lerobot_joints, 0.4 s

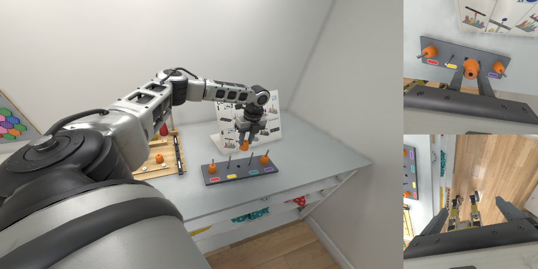R joints 125 42 -98 108 -60 97 -114, 374 -152 391, 0 0 -100, 0 -100 0, 110. L joints 91 43 -102 75 94 -80 93, 533 280 162, 0 0 -100, 88 -47 0, 31. Torso joints 445. Base. Head 49 38. Camera 96 66 551, 51 60 -62, 76 -65 0
{"right_j1.pos": 125.4, "right_j2.pos": 41.6, "right_j3.pos": -97.7, "right_j4.pos": 107.7, "right_j5.pos": -60.0, "right_j6.pos": 97.3, "right_j7.pos": -113.8, "right_grip.pos": 100, "left_j1.pos": 91.3, "left_j2.pos": 43.1, "left_j3.pos": -101.8, "left_j4.pos": 75.0, "left_j5.pos": 93.8, "left_j6.pos": -79.8, "left_j7.pos": 93.2, "left_grip.pos": 28, "t1.pos": 445.3, "forward.pos": 0.0, "left.pos": 0.0, "turn_left.pos": 0.0, "pan.pos": 49.5, "tilt.pos": 38.0}

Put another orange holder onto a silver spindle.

{"right_j1.pos": 125.4, "right_j2.pos": 41.6, "right_j3.pos": -97.7, "right_j4.pos": 107.7, "right_j5.pos": -60.0, "right_j6.pos": 97.2, "right_j7.pos": -113.7, "right_grip.pos": 100, "left_j1.pos": 89.2, "left_j2.pos": 34.7, "left_j3.pos": -101.2, "left_j4.pos": 66.3, "left_j5.pos": 94.1, "left_j6.pos": -78.7, "left_j7.pos": 92.6, "left_grip.pos": 0, "t1.pos": 445.8, "forward.pos": 0.0, "left.pos": 0.0, "turn_left.pos": 0.0, "pan.pos": 49.4, "tilt.pos": 38.0}
